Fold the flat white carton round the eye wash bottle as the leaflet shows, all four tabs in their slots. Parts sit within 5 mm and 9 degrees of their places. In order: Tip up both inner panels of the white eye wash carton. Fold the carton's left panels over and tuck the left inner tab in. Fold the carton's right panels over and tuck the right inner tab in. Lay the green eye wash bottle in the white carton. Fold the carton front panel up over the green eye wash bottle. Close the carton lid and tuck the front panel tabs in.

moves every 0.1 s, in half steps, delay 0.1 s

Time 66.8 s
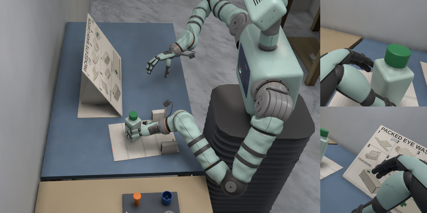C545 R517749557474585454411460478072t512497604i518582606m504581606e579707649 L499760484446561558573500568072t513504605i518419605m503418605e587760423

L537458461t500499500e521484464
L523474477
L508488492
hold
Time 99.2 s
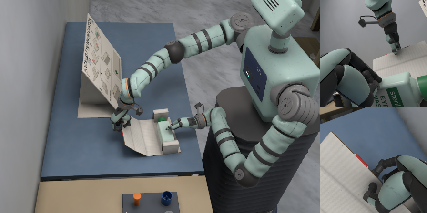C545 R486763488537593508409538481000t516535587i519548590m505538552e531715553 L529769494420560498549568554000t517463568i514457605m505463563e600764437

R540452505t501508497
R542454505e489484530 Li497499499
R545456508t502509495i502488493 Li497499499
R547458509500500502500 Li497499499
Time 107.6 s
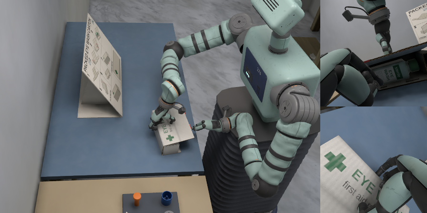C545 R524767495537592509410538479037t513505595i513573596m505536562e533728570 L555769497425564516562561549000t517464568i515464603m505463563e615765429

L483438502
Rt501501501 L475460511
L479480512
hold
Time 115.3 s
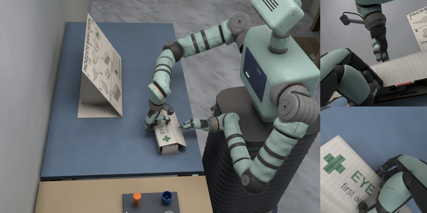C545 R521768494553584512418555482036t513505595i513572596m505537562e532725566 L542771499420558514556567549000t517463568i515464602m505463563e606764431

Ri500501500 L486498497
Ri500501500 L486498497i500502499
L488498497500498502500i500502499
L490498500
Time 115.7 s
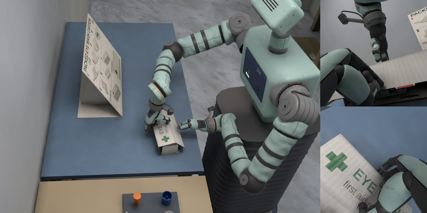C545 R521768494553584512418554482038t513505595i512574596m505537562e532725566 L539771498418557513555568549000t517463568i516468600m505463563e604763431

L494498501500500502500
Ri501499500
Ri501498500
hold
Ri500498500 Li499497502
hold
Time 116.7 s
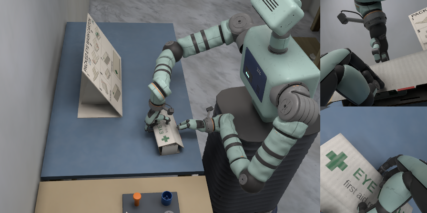C545 R521768494553584512418554482038t513505595i513574596m505537562e532725567 L538771498418556513554568549000t517463568i517471599m505463563e603763431

Li499495503
hold
L500498500500498502500i499495503
L496498499499496506500i499495503
Ri500496500 L494500501496496507500
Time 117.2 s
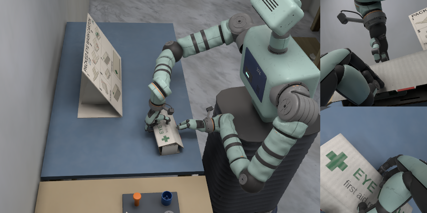C545 R521768494553584512418554482038t513505595i513574596m505537562e532725567 L538771498417555512553569549000t517463568i516470600m505463563e603763432

L492500500496496507500i499494503
L490498500498496508500i499495502
L490498498498496510500
L494500499498496508500i499493503
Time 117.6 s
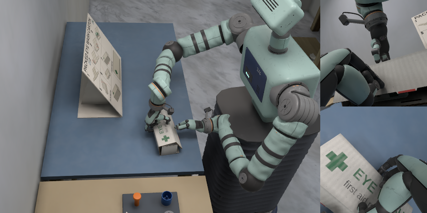C545 R521768494553584512418554482038t513505595i513574596m505537562e532725567 L536771498414551508548572550000t517463568i517470599m505463563e603764433

Ri500495500 Li498491505
Li498490505
hold
hold
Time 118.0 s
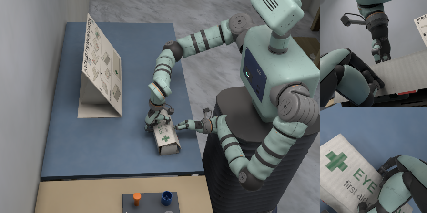C545 R521768494553584512418554482038t513505595i512574595m505537562e532725567 L536771497413548507545574550000t517463568i516470599m505463563e604764434

L494498499i498491504
L491498496
L489498495
Ri501494500 L486498497i498490505
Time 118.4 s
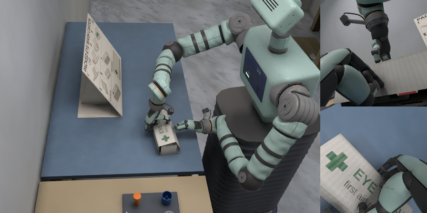C545 R521768494553584512418554482038t513505595i512574595m505537562e532725567 L535771497413548507545574550000t517463568i517470599m505463563e603764434

R504500501500500502500 L486498497i498490505
R506500501499500504500 L488496497
R508502502499500506500e505512503 L490496498
R508504502498500508500e505514503 L490498498
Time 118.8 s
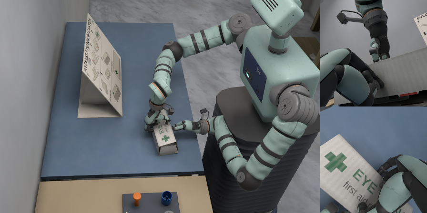C545 R521768494552585512417553482038t513505595i513574595m505537562e532725567 L532772497413548507545574550000t517463568i517471599m505463563e601763434

R506504501498500508500e505512505 L490498498
R506506501498500508500t500501500 L492500498
R508506502
hold
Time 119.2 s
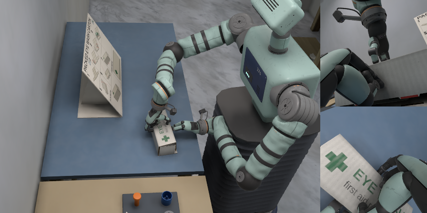C545 R521768494546588510414547481037t513505595i513574595m505537562e533727568 L531772496413548507545574550000t517463568i517470599m505464562e601763434

L494496499
Ri500493500 Lm500499500
R507504504500500502500
R507506504499500506500i500492501 L496496501499498504500i498489505
R507508504498498508500i501492501 L496496501499496506500m500499501
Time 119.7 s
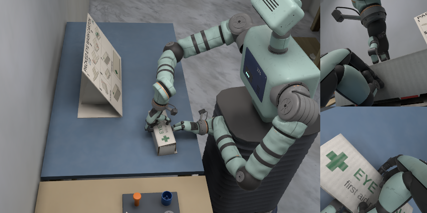C545 R521768494545589510413546481037t513506594i512574595m505537562e533727568 L531772496413548507545574550000t517463568i517471599m505464562e601763434

R509508504498498510500 L498498502499496506500
R509506504497500512500 Lm500499501
R509506504498500510500 L498498502500498502500i498490505
R509506504498500508500 Lm500501500
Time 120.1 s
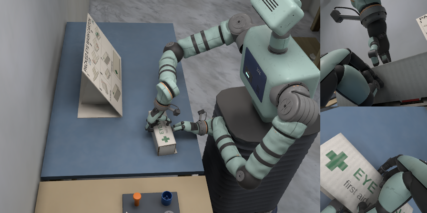C545 R521769494538592509410539480037t513505595i513573596m505537562e533728569 L531773496411545504541576550000t517463568i517470599m505463562e601764435

Li498491505m500501500
hold
R508506502t499499501 Li498491505
Ri500493500
hold
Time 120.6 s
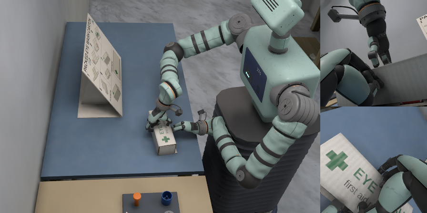C545 R521769494535593508409536480037t513506595i513573596m505537562e533728570 L531773496411545504540576550000t517463568i517471599m505464563e601764436

Rt498499501 L500498502e490496500
R505504503500500498500 L500498502500500502500
R505504503501500496500
L500498500
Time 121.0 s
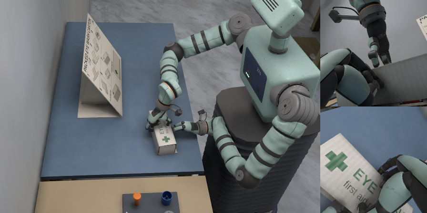C545 R521769494536593508409537480037t513505595i512573596m505537562e533728570 L531773496410544504540577550000t517463568i517470599m505464563e601764436

R505504503500500498500i501494499 Li498490505
R505502503501500496500t499501500
R506502501i500495500m501500501 L500498500
Rt500501500 L500498500
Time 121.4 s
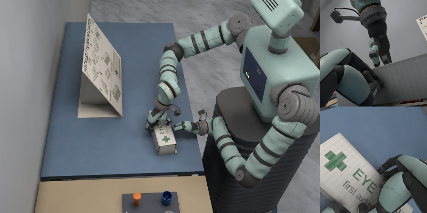C545 R521769495538592509410539480037t512505595i513572595m505537562e533728570 L532773497410544504540577550000t517463568i516470600m505464563e601764436

Ri500496501
R508504502500500502500 L500498500i498490504
R508504502499500504500t501501499
R507504504497500505500i500496500
R508506502497500505500m499500500 L498498500
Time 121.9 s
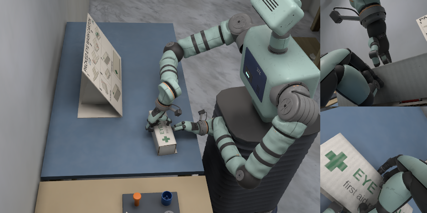C545 R521769494536593509409537480037t512505595i513573596m506537563e533728570 L532773497410544504540577550000t517463568i516468600m505464563e601764436

R506506501498500508500t501500500i500496500 L498500500
R506508501498500508500t502500501 Li498492504
R506510501499500506500
hold
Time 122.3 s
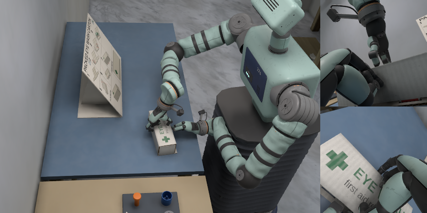C545 R521769494531595507408532479037t512506593i513574596m505537563e534729571 L532773497410544504540577550000t517463568i516467600m505464563e601764436

R506510501499500504500t502500502 Li499494503
Rt503500503
Li499495503
L498500500500500500500
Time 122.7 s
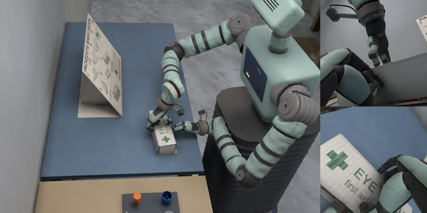C545 R521769494530595507407531479037t512506593i513574596m505537563e534729571 L532773497410544504540577550000t517463568i516468600m505464563e601764436

R503510503502500502500 L503500503500500498500i499496502
R503510503502500500500 L509502504501502496500
R504510501500502498500t503501503 L509500504501502496500
R504508501500502498500i500497499 L509498504501502496500i499497502
